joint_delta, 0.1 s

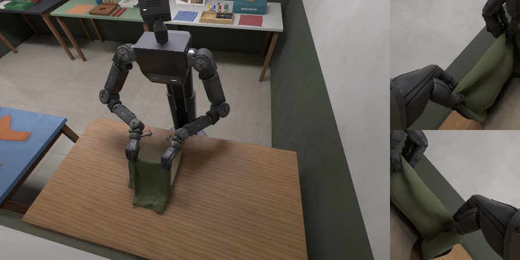R joints 27 36 -64 107 -36 -51 75, 546 -82 163, 65 4 -76, 73 23 64, 1, tips 15 30 105, 14 44 106, 4 43 105, -10 38 102, -23 40 92. L joints 10 26 -38 106 -25 -33 47, 553 91 163, 64 -10 -76, -72 29 -63, 2, tips 14 -25 105, 19 -41 105, 2 -39 106, -11 -39 102, -23 -40 92. Torso joints 841. Base. Camera 878 362 1045, -55 -15 -82, -21 98 -4

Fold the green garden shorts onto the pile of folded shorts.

R468511499535470482507499t500523490i502485494m500494497r500499499l500500500 L451501515535460507508498t500474490i496513494m502507496r500500500l500500500 B500500500
